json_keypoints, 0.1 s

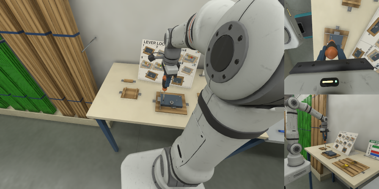R 429 -62 1095, 0 -1 -100, 100 -7 0, 33. Base. Camera 1 137 1506, 66 -11 -75, -16 -99 0
{"arm": {"points": [428.8, -60.7, 1215.5, 402.7, -60.1, 1095.4, 455.4, -63.6, 1095.5]}, "base": [0.0, 0.0, 0.000]}

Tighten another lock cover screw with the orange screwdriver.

{"arm": {"points": [427.9, -60.5, 1212.3, 406.4, -60.2, 1092.2, 449.8, -63.1, 1092.4]}, "base": [0.2, 0.0, 0.000]}
